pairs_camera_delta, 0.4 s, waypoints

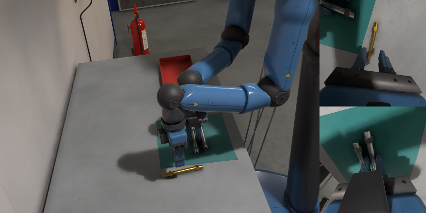R 118 104 1287, 11 82 57, -99 13 1, 20. L 55 156 1133, 11 82 56, 22 53 -82, 36. Base. Camera 847, -11 -82 -57

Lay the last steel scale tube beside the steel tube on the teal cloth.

R: position x=+1 y=-17 z=-9 grip=+28 | L: position x=+0 y=+0 z=+0 | base forward=+0 left=+0 turn_left=+0.0
